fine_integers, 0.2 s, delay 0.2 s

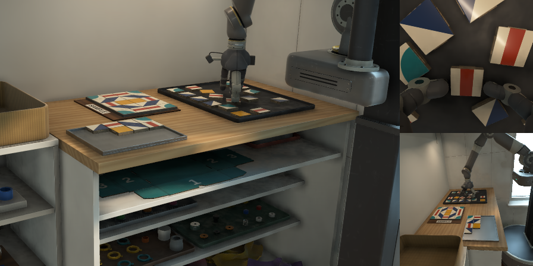R 591 -78 20, -1 0 -100, 79 -61 -1, 49, tips 0 -37 158, 30 125 157, 0 35 161, -30 125 157. Base. Camera -820 1243 498, 73 -61 -30, -63 -78 4
59131,-7796,1971,-28122,-13802,189,4861,0,-3722,15782,3034,12485,15665,0,3469,16094,-3034,12451,15719,0,0,0

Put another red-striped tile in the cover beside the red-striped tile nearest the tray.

59073,-7868,1281,-28134,-13799,160,4874,0,-3792,15869,3034,12548,15641,0,3509,16114,-3034,12380,15736,0,0,1
